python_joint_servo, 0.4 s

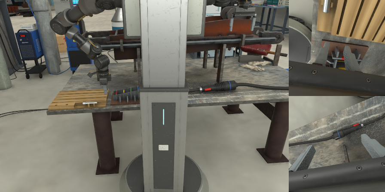R joints 141 72 -136 130 -84 13 143, 356 -461 464, 0 0 -100, 0 100 0, 110. L joints 55 60 -123 116 -23 -46 40, 278 379 100, 16 3 -99, 98 13 16, 34. Torso joints 788. Base. Camera -1046 3 678, 90 8 -42, 8 -100 -4
right.servo_j([2.455, 1.259, -2.366, 2.271, -1.463, 0.226, 2.493])
right.gripper.move(0.110)
left.servo_j([0.952, 1.048, -2.142, 2.017, -0.405, -0.804, 0.706])
left.gripper.move(0.034)
torso.move(0.788)
base.move(0.000, 0.000, 0.000)

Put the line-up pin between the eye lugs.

right.servo_j([2.454, 1.257, -2.366, 2.268, -1.462, 0.225, 2.492])
left.servo_j([0.736, 1.260, -2.140, 1.869, 0.048, -0.603, 0.269])
